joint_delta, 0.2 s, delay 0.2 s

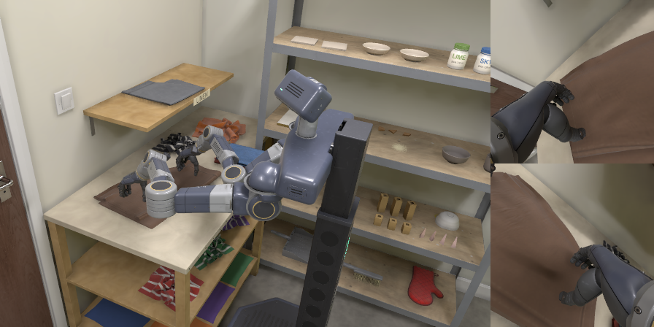R joints -47 70 84 92 -45 -68 -43, 581 -197 854, 0 0 -100, 100 -5 0, 66, tips 15 6 124, 21 87 125, 4 87 125, -13 88 122, -27 90 109. L joints 22 87 -97 69 60 -57 54, 652 82 864, 0 0 -100, -100 9 0, 66, tips 15 -6 124, 21 -87 126, 4 -87 125, -13 -87 121, -27 -86 110. Torso joints 505. Base. Camera -223 1182 1837, 31 -81 -50, -91 -40 7

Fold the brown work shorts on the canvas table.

R496493505505507502498501t500501500i500501500m500500500r500500500l499500500 L500493497502491504506501t500500500i500500500m500500500r500500500l499496499
